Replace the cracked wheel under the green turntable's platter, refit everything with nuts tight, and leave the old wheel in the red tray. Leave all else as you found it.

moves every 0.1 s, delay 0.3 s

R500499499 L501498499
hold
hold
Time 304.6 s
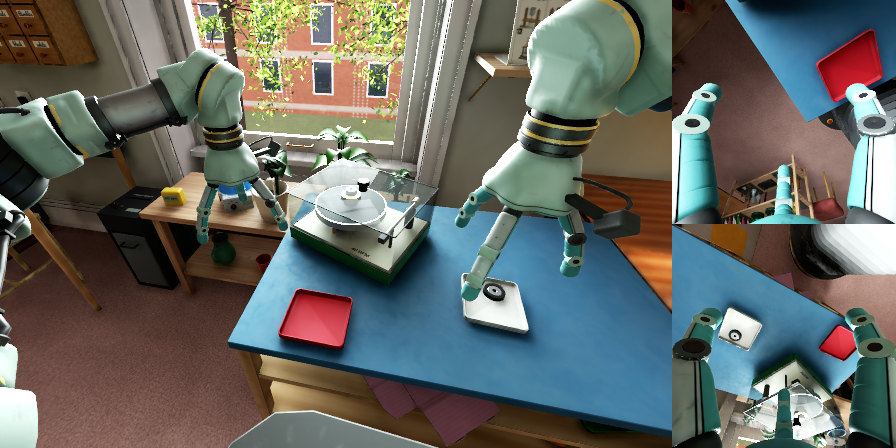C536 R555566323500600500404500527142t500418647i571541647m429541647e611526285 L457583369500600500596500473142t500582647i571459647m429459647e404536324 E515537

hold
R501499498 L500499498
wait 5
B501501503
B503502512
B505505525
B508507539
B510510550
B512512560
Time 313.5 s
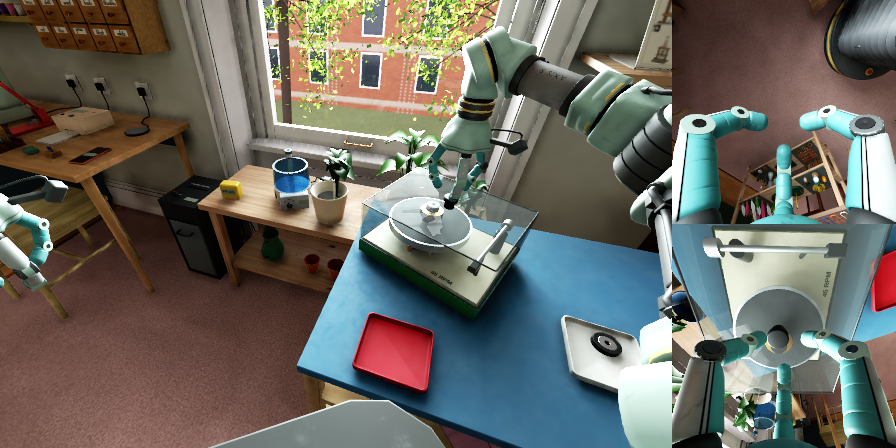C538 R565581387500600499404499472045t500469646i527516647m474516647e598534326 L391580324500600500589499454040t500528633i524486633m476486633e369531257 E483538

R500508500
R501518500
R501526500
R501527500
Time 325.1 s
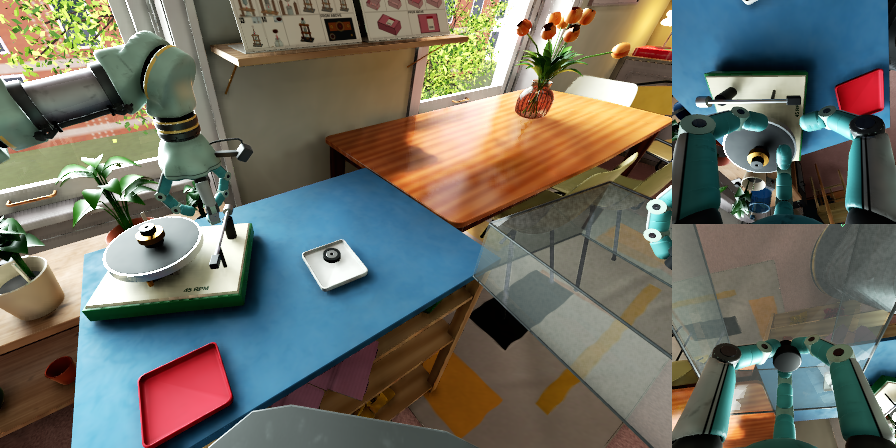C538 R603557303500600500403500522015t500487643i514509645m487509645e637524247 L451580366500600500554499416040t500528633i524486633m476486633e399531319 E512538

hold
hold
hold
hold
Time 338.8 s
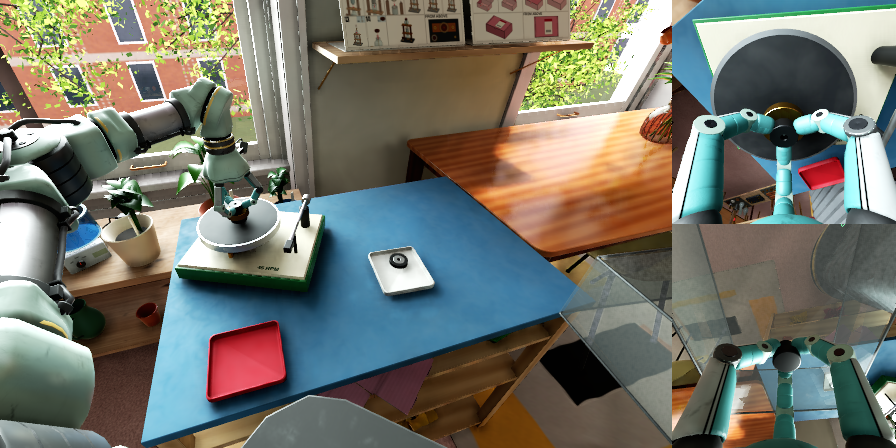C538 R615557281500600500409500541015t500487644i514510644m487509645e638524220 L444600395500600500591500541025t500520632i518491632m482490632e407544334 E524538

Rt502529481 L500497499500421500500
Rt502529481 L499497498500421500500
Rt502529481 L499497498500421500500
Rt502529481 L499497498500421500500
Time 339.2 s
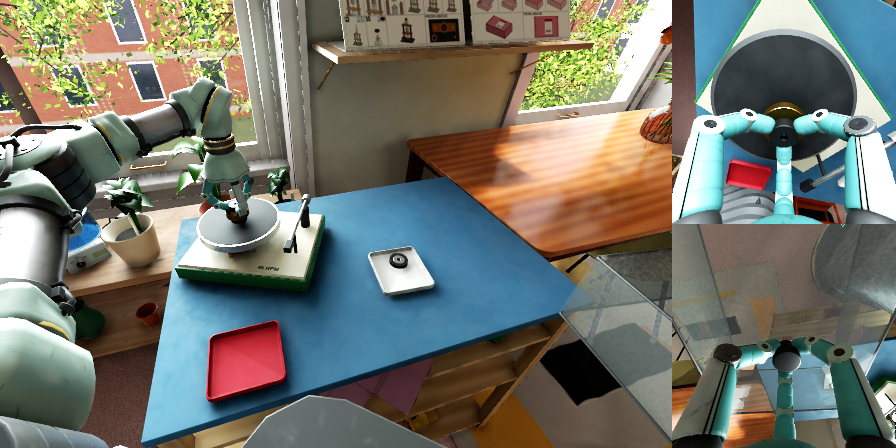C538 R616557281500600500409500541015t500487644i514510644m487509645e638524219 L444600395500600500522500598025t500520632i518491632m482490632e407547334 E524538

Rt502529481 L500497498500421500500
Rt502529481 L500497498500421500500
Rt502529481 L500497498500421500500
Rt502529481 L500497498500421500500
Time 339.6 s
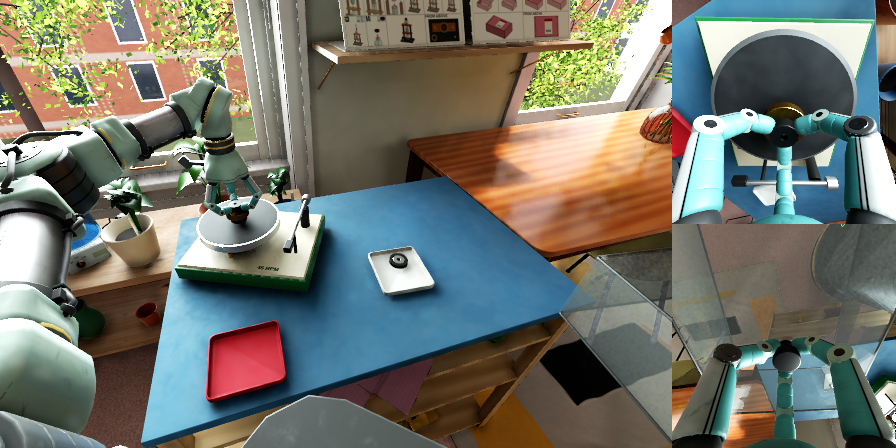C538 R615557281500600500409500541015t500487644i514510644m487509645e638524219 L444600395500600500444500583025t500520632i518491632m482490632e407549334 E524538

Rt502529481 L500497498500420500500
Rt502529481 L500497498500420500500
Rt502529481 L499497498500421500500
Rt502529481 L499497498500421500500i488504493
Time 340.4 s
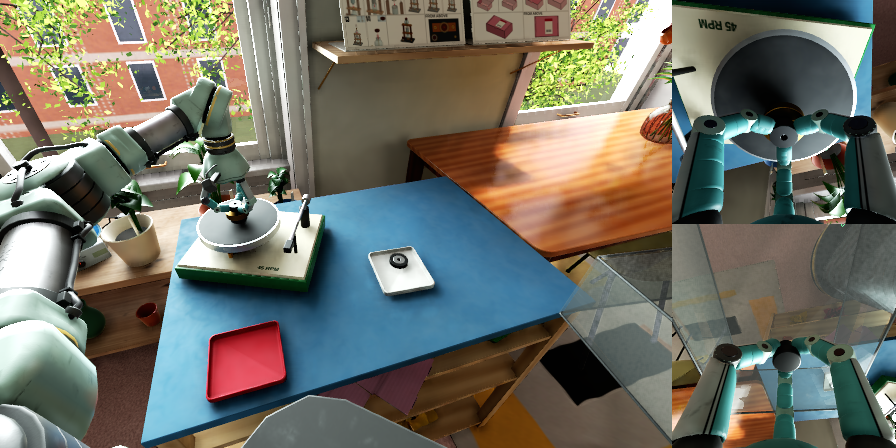C538 R615557281500600500409500541015t500487644i514510644m487509645e638524219 L444600395500600500416500446025t500520632i517491632m482490632e408554335 E524538

Rt502529481 L500497498501466500500
Rt502529481
Rt502529481
Rt502529481
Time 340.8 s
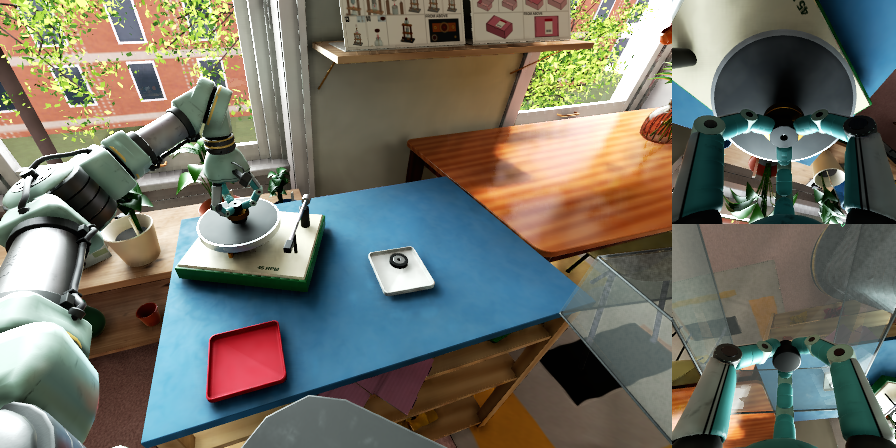C538 R615557281500600500409500541015t500487644i514510644m487509645e638524219 L444600395500600500473500404025t500520632i517490632m482490632e408557335 E524538

Rt502529481
Rt502529481 Lt500496498i491503495m508505495
Rt502529481 L500497498500501500500t500499499i497501498m503502498
Rt502529481 L500497498500505500500t500501500i501500500m499500500
Rt502529481 L500497498500524500500t500502500i502499500m498499500
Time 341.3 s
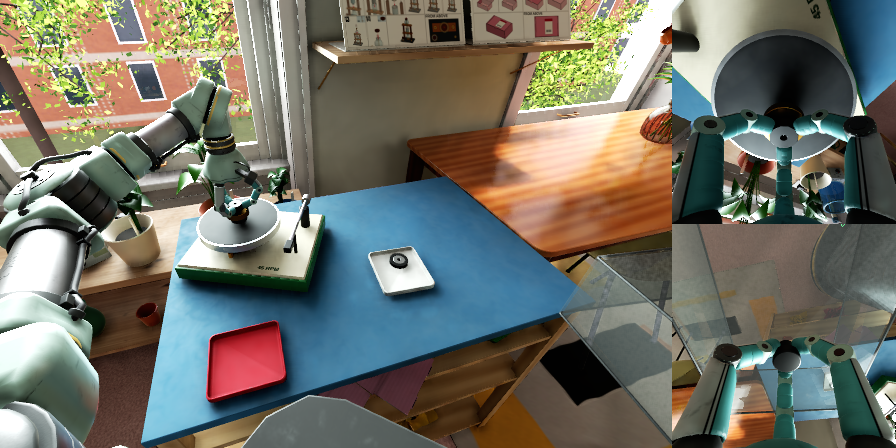C538 R615557281500600500409500541015t500487644i514510644m487509645e638524219 L444600395500600500481500402025t500520632i517490632m482490632e408557335 E524538

Rt502529481 L500498499500546500500t500503500i502499500m498499500
Rt502529481 L499498499500564500500t500503500
Rt502529481 L499499499500573500500i501499500
Rt502529481 L499499499500577500500i502499500
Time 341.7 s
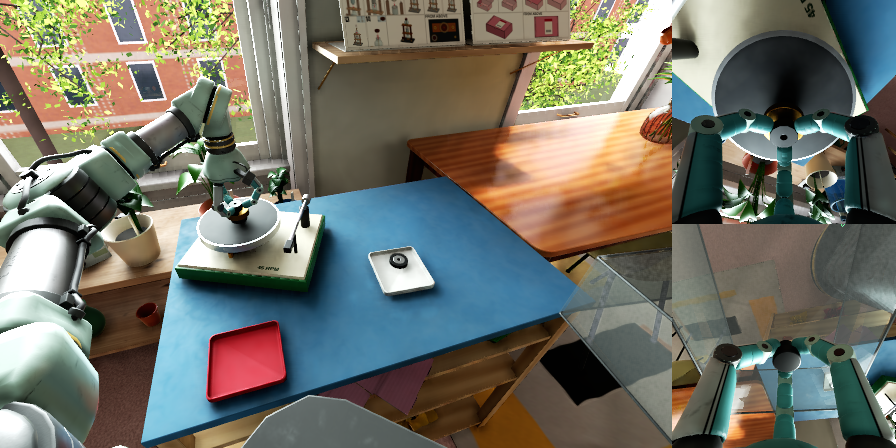C538 R615557281500600500409500541015t500487644i514510644m487509645e638524220 L444600395500600500464500407030t500522632i520489633m479489633e408556336 E524538

Rt502529481m546477446 L499499499500578500500m499499500
Rt502529481 L499499499500579500500t500500501i501499500
Rt502528480 L500499499500579500500
Rt502528480 L500499499500579500500
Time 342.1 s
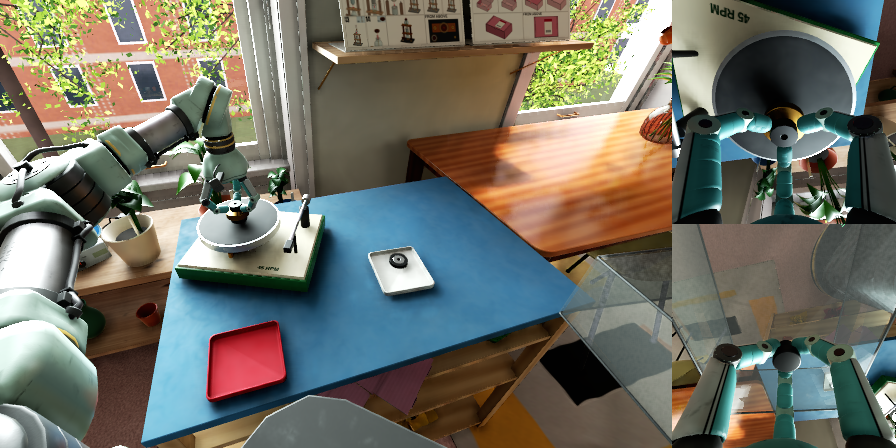C538 R616557281500600500409500541015t500487644i514510644m487509645e638524220 L444600395500600500414500450032t500524632i521488633m479489633e408554335 E524538

Rt502528480 L500499498500579500500
Rt502528481 L500498499500579500500
Rt502528481 L499498499500579500500
Rt502528481 L500498499500578500500
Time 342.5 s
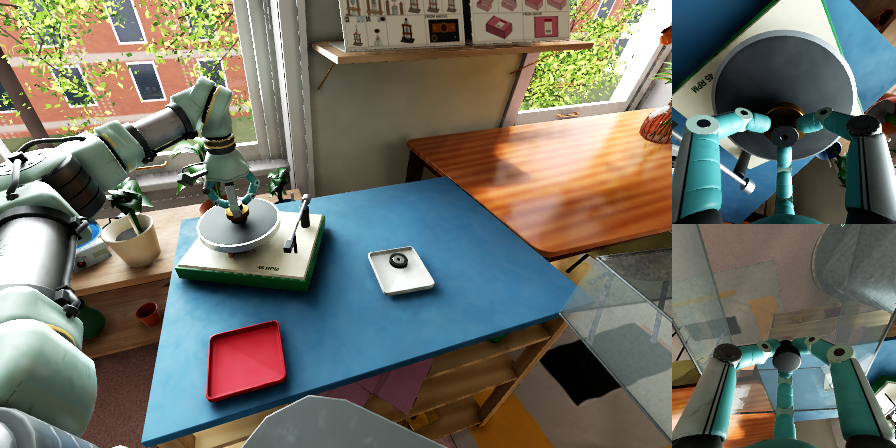C538 R616557281500600500409500541015t500487644i514510644m487510645e638524220 L444600395500600500404500529034t500524633i522488633m478488633e407551335 E524538

Rt502528480 L500499499500578500500
Rt502528481 L500499498500578500500
Rt502528481 L499499499500579500500
Rt502528481 L499499498500579500500
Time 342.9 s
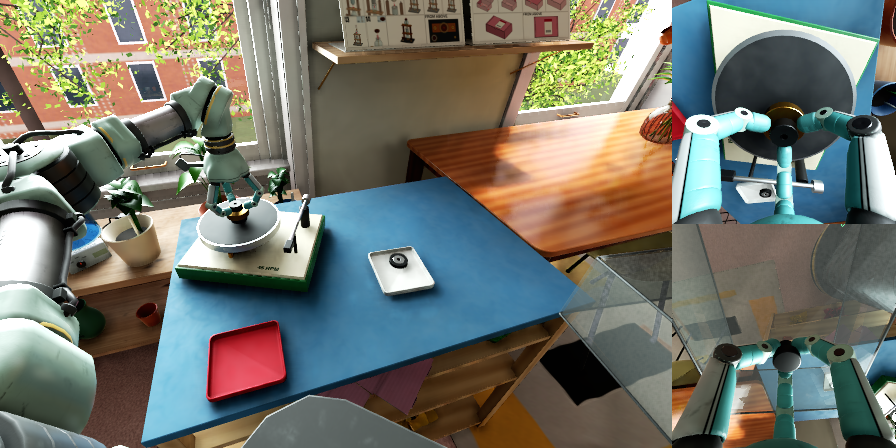C538 R616557281500600500409500541015t500487644i514510644m487510645e638524220 L444600395500600500465500594034t500524633i522488633m478488633e407548335 E524538

Rt502528481 L499499499500579500500
Rt502528481 L500499498500579499500
Rt502528480 L500499499500579499500
Rt502528481 L499498499500579500500
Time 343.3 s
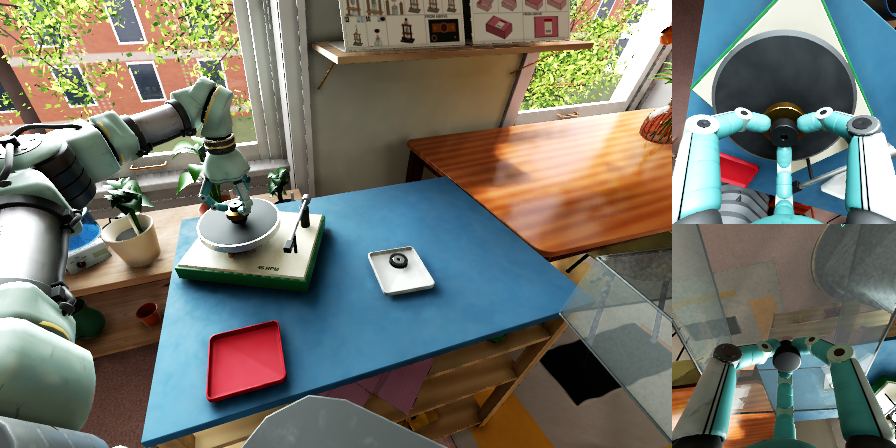C538 R616557281500600500409500541015t500487644i514510644m487510645e638524220 L444600395500600500536500593034t500524633i522488633m478488633e407546334 E524538

Rt502528481 L499499499500579500500
Rt502528481 L499498499500578500500
Rt502528481 L500499498500578500500
Rt502528481 L499499499500578500500
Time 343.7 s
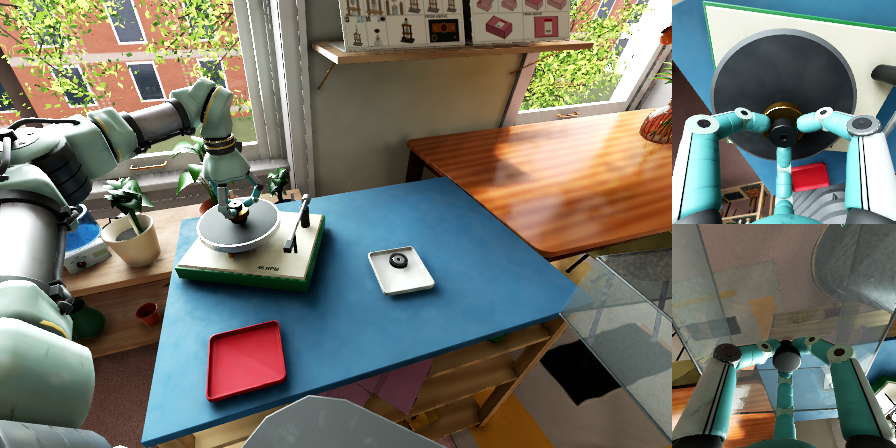C538 R616557281500600500409500541015t500487644i514510644m487510645e638524220 L444600395500600500593500537034t500524633i522488633m478488633e407544334 E524538

Rt502528481 L500499499500579500500
Rt502528481 L499499499500579500500
Rt502528481 L500498499500572499500t500496500i496502500m504502500
Rt502528481 L500498499500533499500t500495500i495503500m505502500
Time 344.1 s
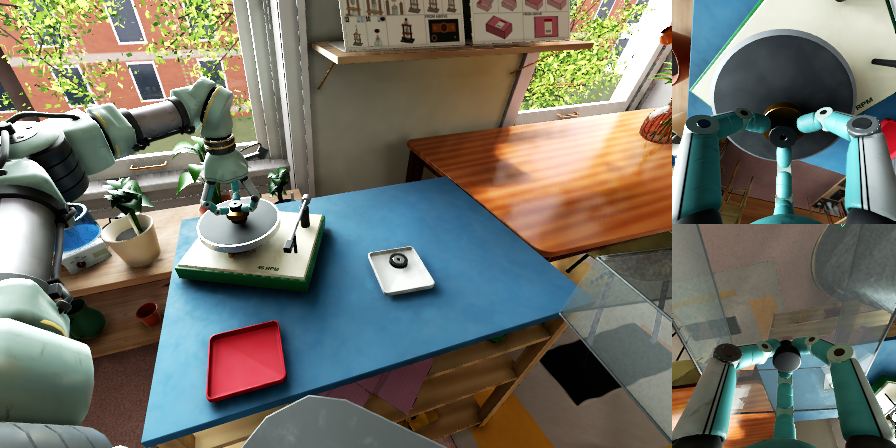C538 R616557281500600500409500541015t500487644i514510644m487510645e638524220 L444600395500600500591500458034t500524633i522488633m478488633e407542334 E524538

Rt502528481 L500498499500489500500t500495500m505502500
Rt502528481 L500498499500451500500t500499500i499500500m501500500
Rt502528481 L499497499500432500500t500499498i496502497m505503497
Rt502528481 L499497499500425500500t500496496i491505494m508506494
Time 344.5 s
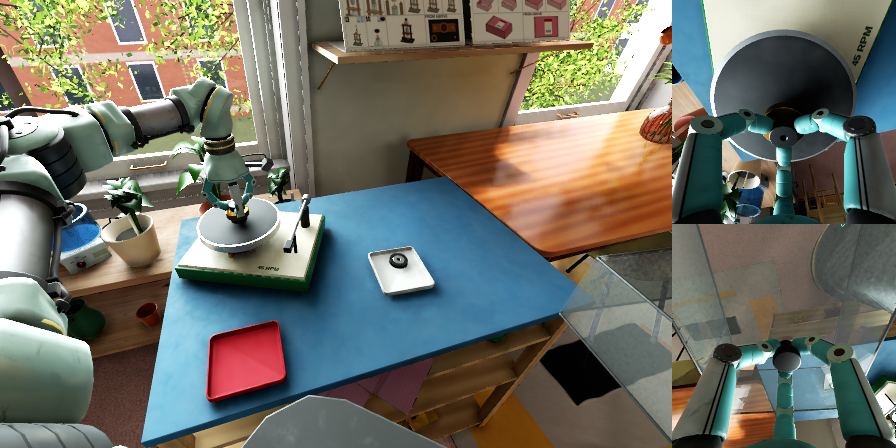C538 R616557281500600500409500541015t500487644i514510644m487510645e638524220 L444600395500600500549500413027t500521633i519489633m481489633e408540334 E524538

Rt502528481 L499497498500422500500t500493495i489506492m511508492
Rt502528481 L500497498500421500500
Rt502528481 L500496498500421500500i490505494
Rt502528481 L500496498500421500500
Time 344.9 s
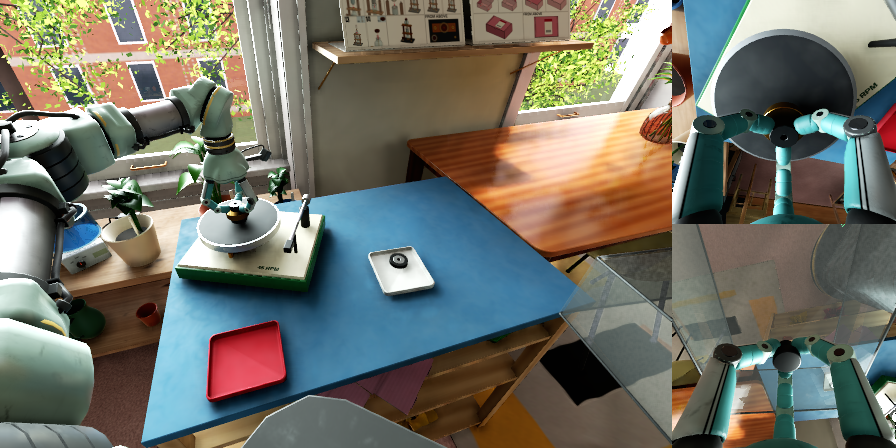C538 R616557281500600500409500541015t500487644i514510644m487510645e638524220 L444600395500600500592500461025t500521632i517491632m482489633e408541334 E524538

Rt502528481 L500496499500421500500
Rt502528481 L500497499500421500500
Rt502528481m546477447 L500497499500421500500
Rt502528481 L500497499500421500500
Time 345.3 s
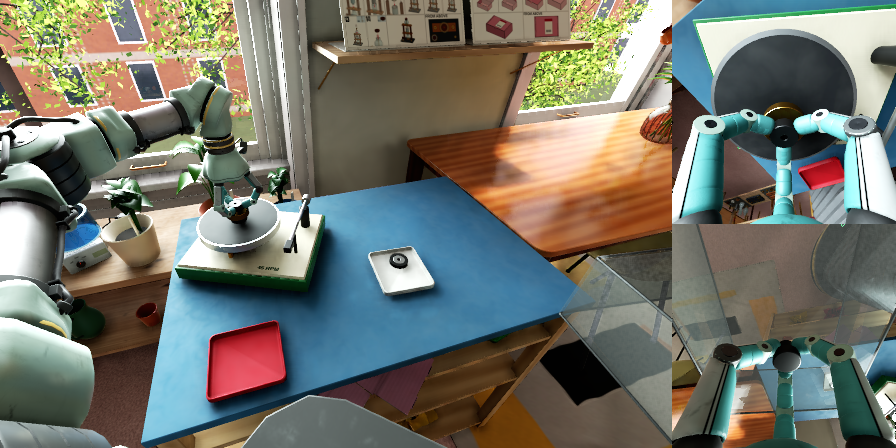C538 R615557281500600500409500541015t500487644i514510644m487510645e638524219 L444600395500600500591500541025t500521632i517491632m482490632e407543334 E524538

Rt502528481 L500496499500421501500
Rt502528481 L500496499500421500500
Rt502528481 L500497498500421500500
Rt502528481 L500497498500421500500
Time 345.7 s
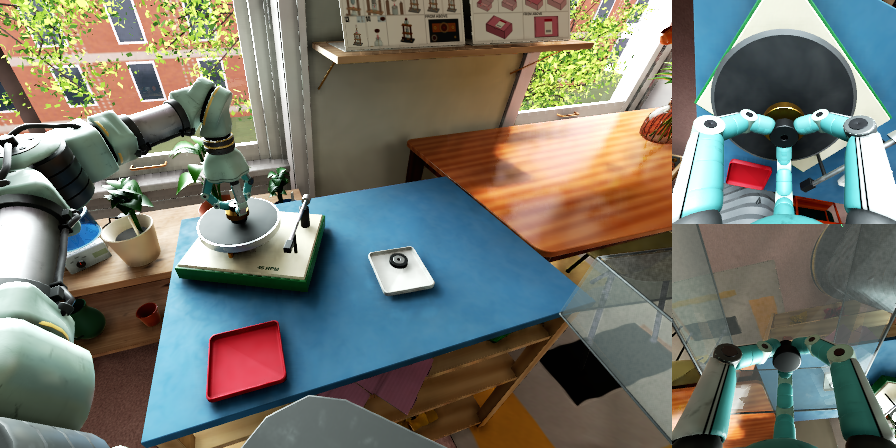C538 R616557281500600500409500541015t500487644i514510644m487510645e638524219 L444600395500600500522500598025t500520632i517491632m482490632e407546334 E524538

Rt502528481 L499497498500421500500
Rt502528481 L499497499500420500500
Rt502528481 L500497499500420500500
Rt502528481 L500497498500421500500
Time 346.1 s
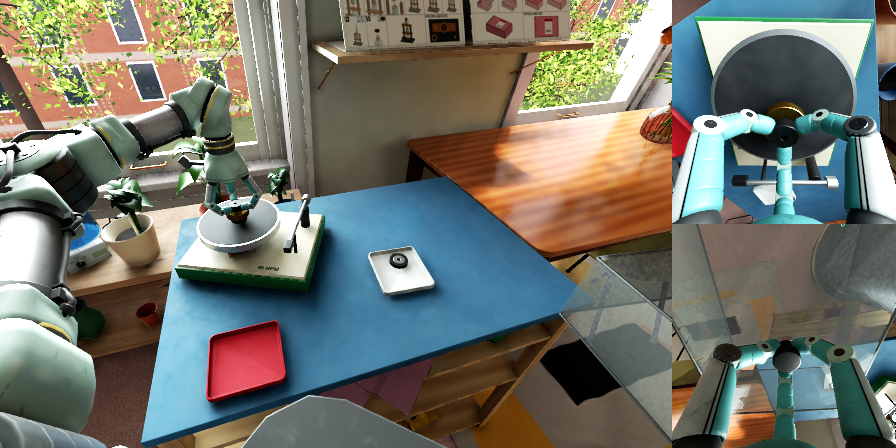C538 R616557281500600500409500541015t500487644i514510644m487510645e638524219 L444600395500600500452500588025t500521632i517491632m482490632e407548334 E524538

Rt502528481 L500497498500421500500
Rt502528481 L499497498500421500500e505513504
Rt502528481 L499497498500421500500
Rt502528481 L499497498500421499500
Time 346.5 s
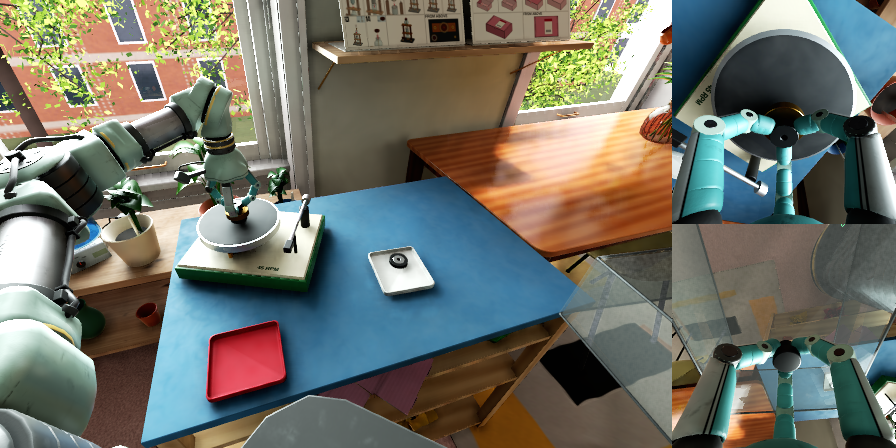C538 R615557281500600500409500541015t500487644i514510644m487510645e638524219 L444600395500600500403500525025t500520632i517491632m482490632e407550335 E524538

Rt502528481 L500497498500421499500
Rt502528481 L500497498500421500500m509507493
Rt502528481 L500497498500425500500
Rt502528481 L500497498500444500500
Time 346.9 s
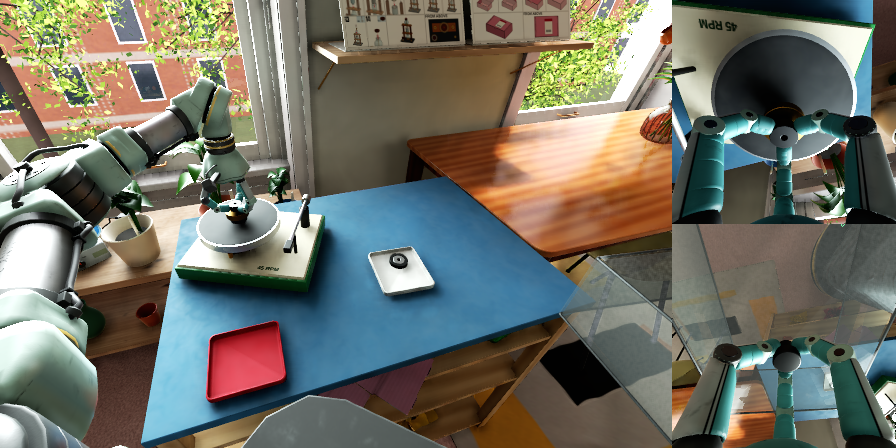C538 R615557281500600500409500541015t500487644i514510644m487510645e638524219 L444600395500600500416500446025t500520632i517490632m482490632e408554335 E524538

Rt502528481 L500497498500466500500
Rt502528481
Rt502528481
Rt502528481
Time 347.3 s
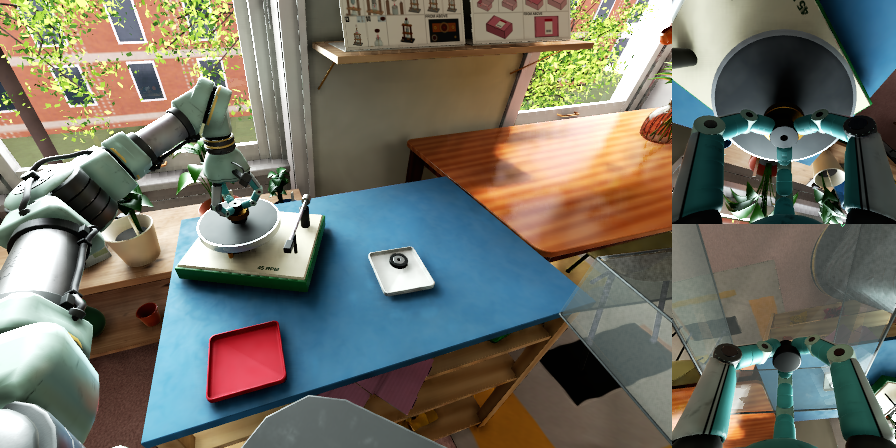C538 R615557281500600500409500541015t500487644i514510644m487510645e638524219 L444600395500600500473500404025t500520632i517490632m482490632e408557335 E524538

Rt502528481
Rt502528481 Lt500495497i493504496m507506495
Rt502528481 L500497498501501500500t500498499i497501499m503502499
Rt502528481 L500497498501505500500t500501500i501500500m499500500
Rt502528481 L500497498501524500500t500502500i502499500m498499500
Rt502528481 L499498498500546500500t500503499i503499499m498499499
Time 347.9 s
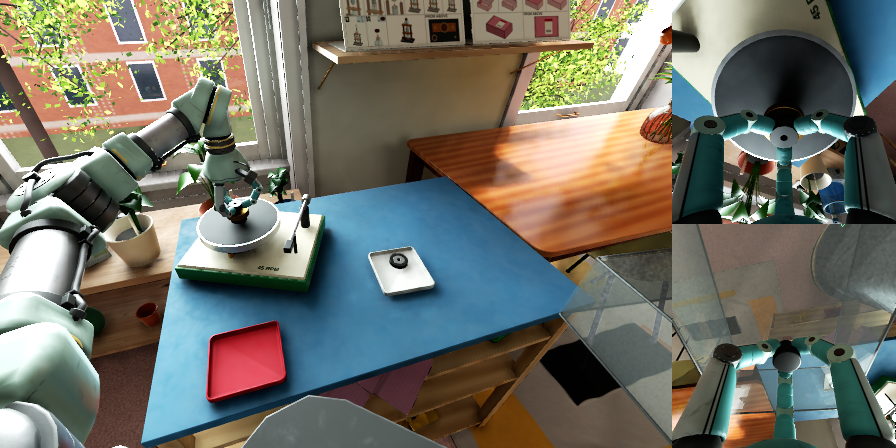C538 R615557281500600500409500541015t500487644i514510644m487510645e638524219 L444600395500600500481500402025t500520632i517490632m482490632e409558336 E524538

Rt502528481 L499498499500564500500
Rt502528481 L499499499500573500500t500502500m499499499
Rt502528481 L499499499500577500500i501499500
Rt502528481 L499499499500578500500
